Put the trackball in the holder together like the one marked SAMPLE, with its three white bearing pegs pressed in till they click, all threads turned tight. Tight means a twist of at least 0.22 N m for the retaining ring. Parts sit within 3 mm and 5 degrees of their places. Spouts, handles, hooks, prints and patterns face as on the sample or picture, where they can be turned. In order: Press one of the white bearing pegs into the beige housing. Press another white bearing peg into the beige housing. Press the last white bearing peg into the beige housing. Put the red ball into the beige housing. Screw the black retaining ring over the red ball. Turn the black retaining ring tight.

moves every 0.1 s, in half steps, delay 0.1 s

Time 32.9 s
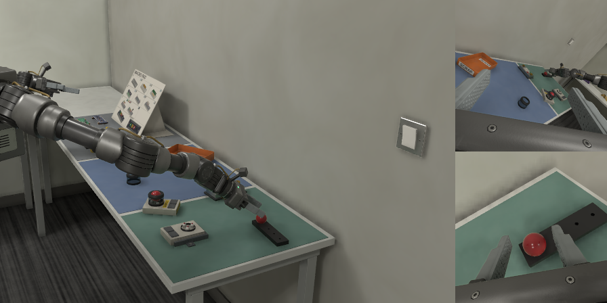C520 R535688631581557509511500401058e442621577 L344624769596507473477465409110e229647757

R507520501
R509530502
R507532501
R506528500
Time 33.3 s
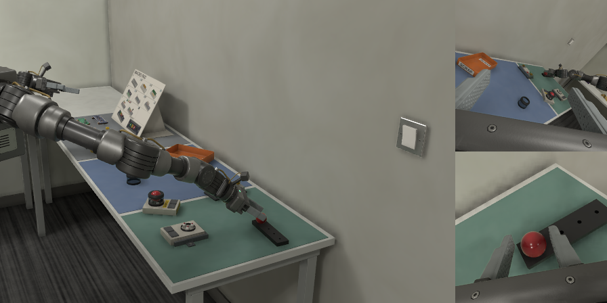C520 R536693632581558509511501401050e442623579 L344624769596507473477465409110e229647757

R503520500
R500510500
hold
hold
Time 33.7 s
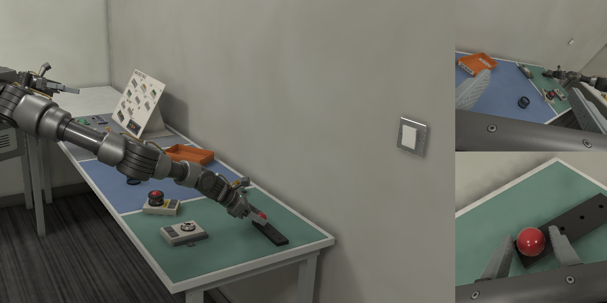C520 R537696631581557509511500401050e442626582 L344624769596507473477465409110e229647757

R500500500500500500484
hold
hold
hold
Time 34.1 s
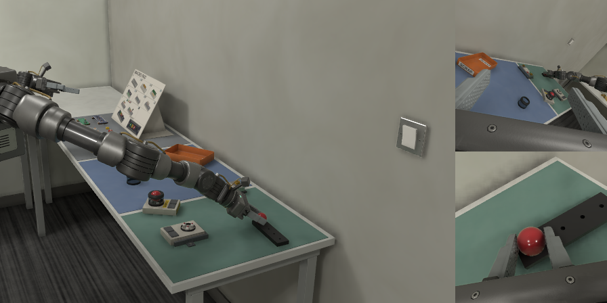C520 R537697631581557509511500401036e442626582 L344624769596507473477465409110e229647757

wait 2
R499482501
R496462499
R481436494
R458424487
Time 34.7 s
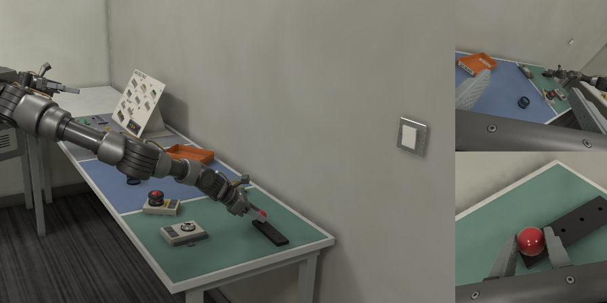C520 R537693632581558509511500401036e442624580 L344624769596507473477465409110e229647757

R428438479499500501500
R405466472499500504500
R395488468499500504500
R392496468499500504500
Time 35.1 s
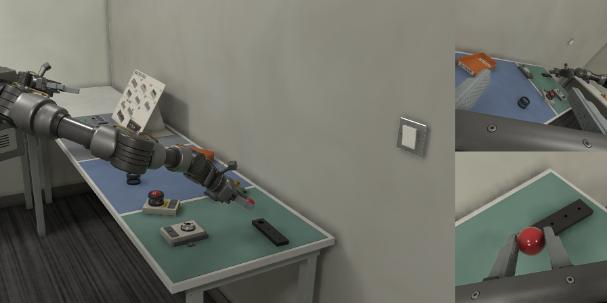C520 R523681628581558509511500401036e440615566 L343624769596507473477465409110e229647757

R390498467499500504500
R388498467499500504500
R389500465500500506500
R392502468
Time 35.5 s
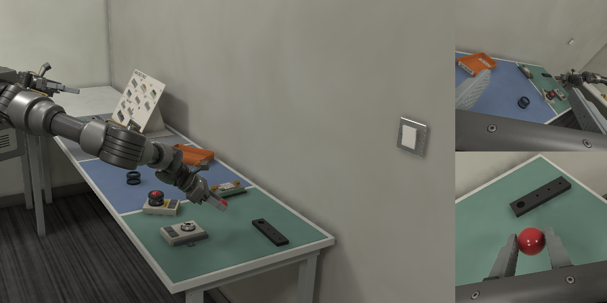C520 R501680621579560509511500401036e436607555 L344624769596507473477465409110e229647757

R398512471499502504500
R409526473
R442536484500500503500
R474540490
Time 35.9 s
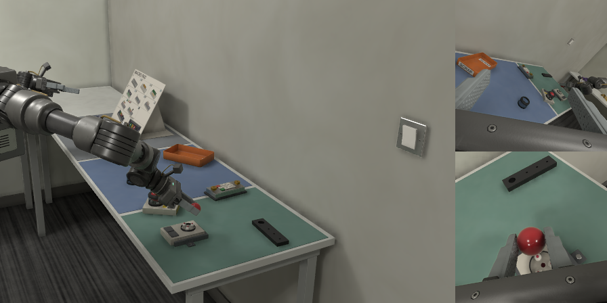C520 R480682615578562508510500401036e434603550 L343624769596507473477465409110e229647757

R494526498
R499512499
hold
hold
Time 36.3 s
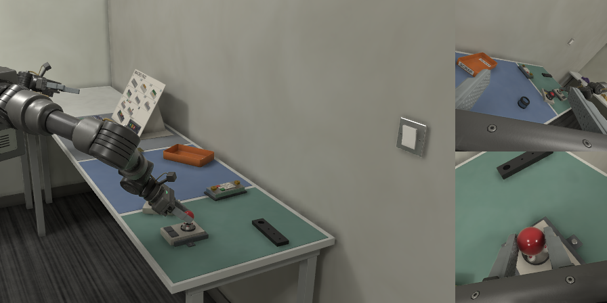C520 R477688614577563509511500401036e433604549 L344624769596507473477465409110e229647757

hold
R500506500
R500514500
R500516500
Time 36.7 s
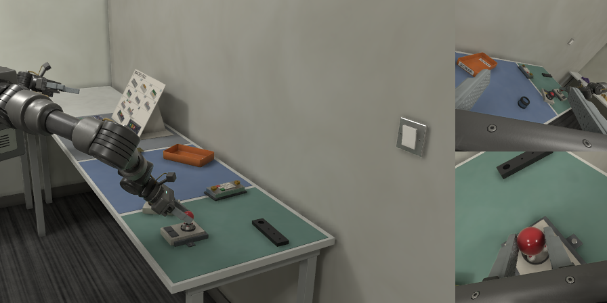C520 R477688614577563509511500401036e433605550 L344624769596507473477465409110e229647757

R500512500500500500515
hold
hold
hold
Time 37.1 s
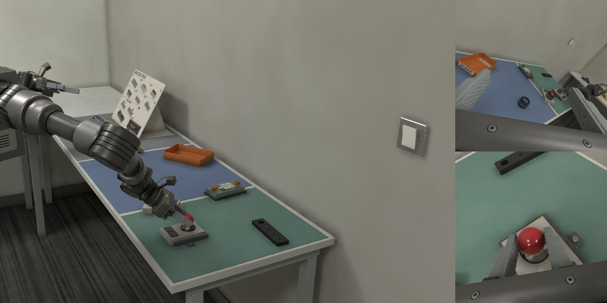C520 R477691614577563509511500401040e434606550 L344624769596507473477465409110e229647757

hold
hold
R492484500
R483470501
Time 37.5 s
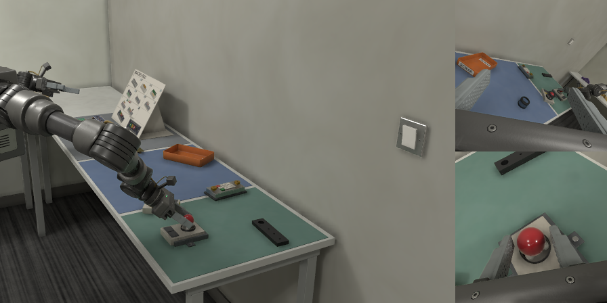C520 R477691614577563509511500401051e434606550 L344624769596507473477465409110e229647757

R482462508496498502500
R485460516493496505500
R488458519492494506500
R490460518492494506500e519512539
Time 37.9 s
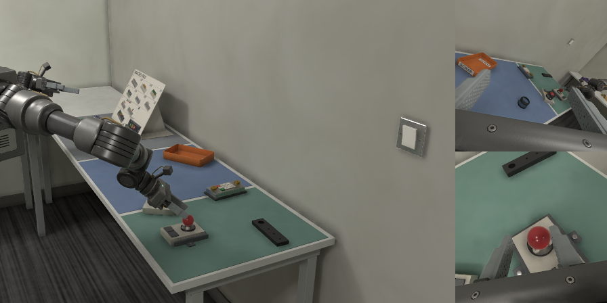C520 R473683617576565509513498401051e434604551 L343623769596507473477465409110e229647757

R493470517490494505500e522514544
R494480519492496503500e522516544
R494490519493496505500e519504541
R493492520493496505500e522492541
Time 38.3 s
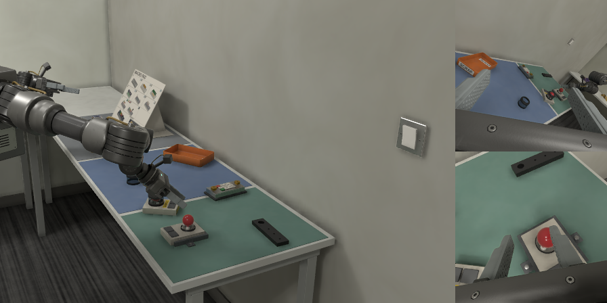C520 R471677620573568508518493402051e438607558 L344623769596507473477465409110e229647757

R491490522493494505500e521478546
R490490523493494505500e524466548
R494488519495496503500e523452547
R495488517493496505500e517450544
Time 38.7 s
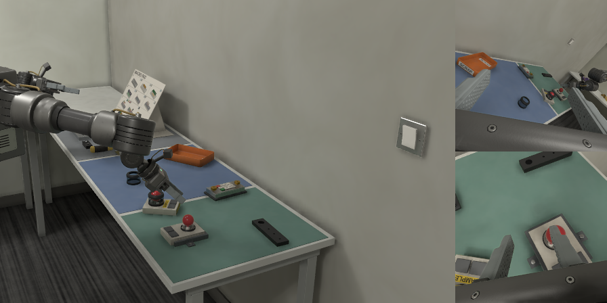C520 R469675625570570508522489403051e443603567 L344624769596507473477465409110e229647757

R493488517493496505532e514456545
R476494543488488511500e522450578
R458498575481480515500e524444626
R445502595476474518500e516438653
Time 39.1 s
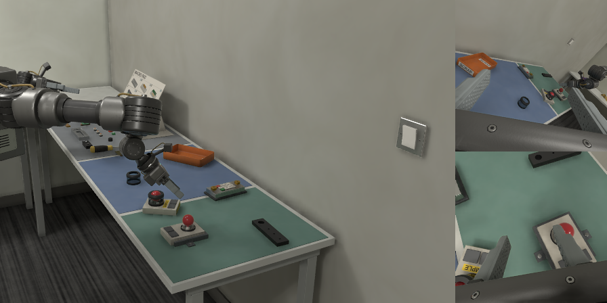C520 R466674631566575508529484406068e446593578 L344623768596507473477465409110e229647757

R439506598476474518500e503436647
R440506597477472520500e492448629
R440506594479472521500e486468608
R440508594480472522500e484486593
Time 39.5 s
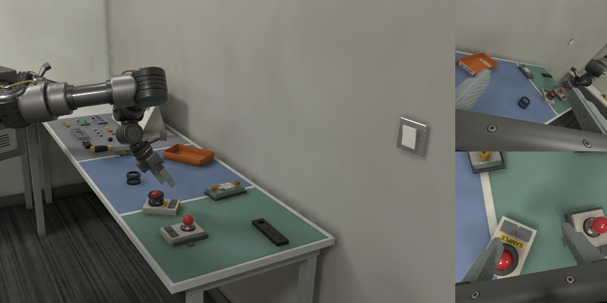C520 R454674652555584506549474417083e448581608 L343624769596507473477465409110e229647757

R440508597481470521500e480490589
R440506597483468519500
R439506598484468521500
R439506596486468522500
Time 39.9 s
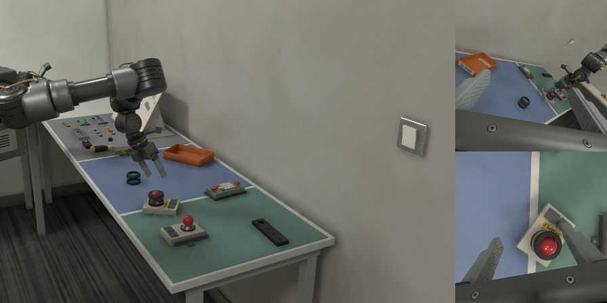C520 R442676672541591504569472434083e443578628 L344624769596507473477465409110e229647757

R439506596489468522500
R440506597489468522500e465502576
R439506598490468520500
R440504597490466520500
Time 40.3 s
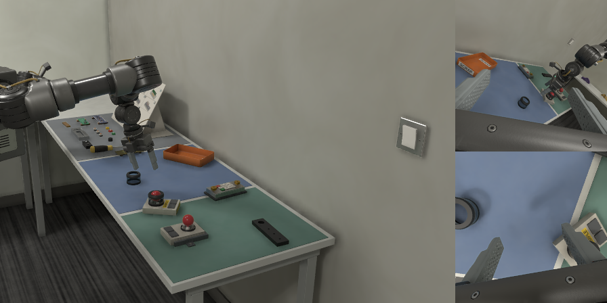C520 R429677692525597502586479454083e437579643 L344624769596507473477465409110e229647757

R440506594493466520500
R445522585494466522500
R453542571494466522500
R471550544497470519500
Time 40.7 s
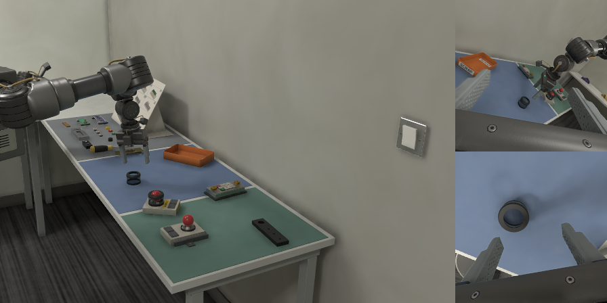C520 R417681711510599501597490477083e429582658 L343624769596507473477465409110e229647757

R486546519499474516500
R497530503501484511500
hold
R501500499500498500500
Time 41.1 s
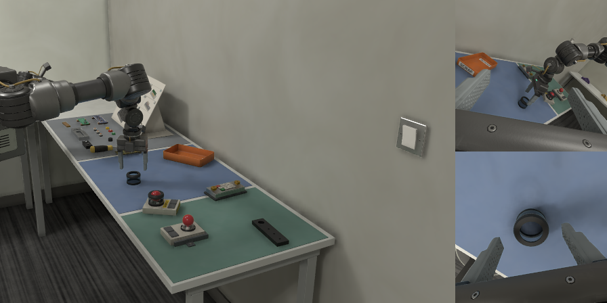C520 R414689715500600500600500493083e426589662 L344624769596507473477465409110e229647757

hold
hold
R500512497500500500486
R500526497
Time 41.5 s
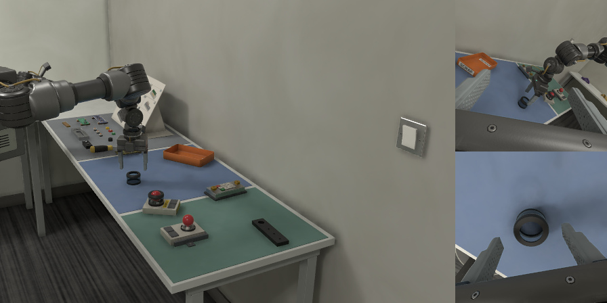C520 R414689715500600500600500494083e426589662 L343624769596507473477465409110e229647757

R500538497
R499542499
R499536499
R499526499
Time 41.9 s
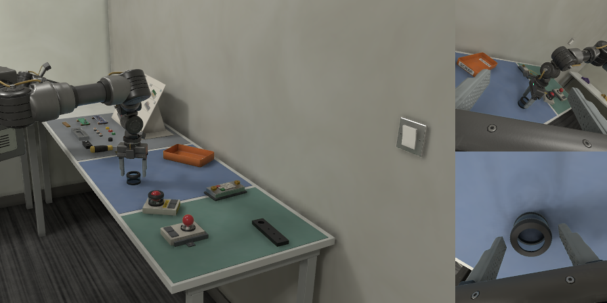C520 R414697714500600500600500494069e426594663 L344624769596507473477465409110e229647757

R500514500
hold
hold
R500498500500500500482
hold
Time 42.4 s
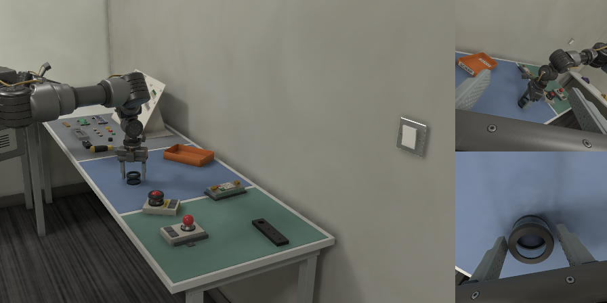C520 R414699714500600500600500494069e425596664 L344624769596507473477465409110e229647757

R500500500
hold
hold
hold
R499482499
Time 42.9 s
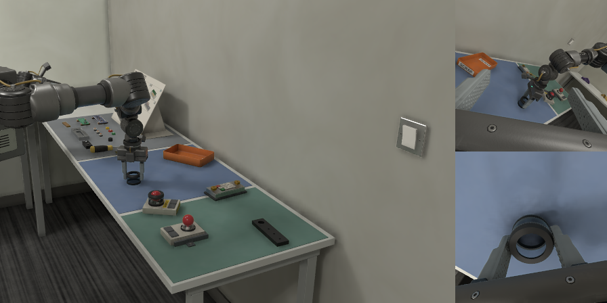C520 R414699714500600500600500494055e425596664 L344624769596507473477465409110e229647757

R499460499500496500500
R503428497500490500500
R508408488500486500500
R521412465500486500500
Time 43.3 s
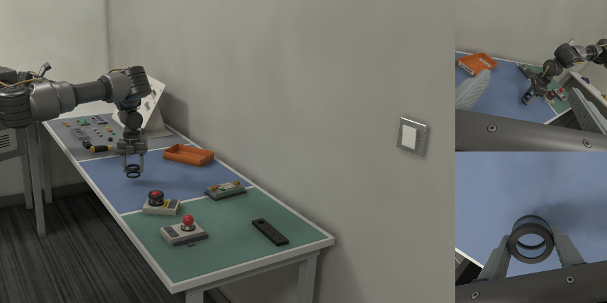C520 R414689714500600500600500498055e426591662 L344624769596507473477465409110e229647757

R536432438500486500500
R550462416499486501500
R558484405499486501500
R560498403499486501500
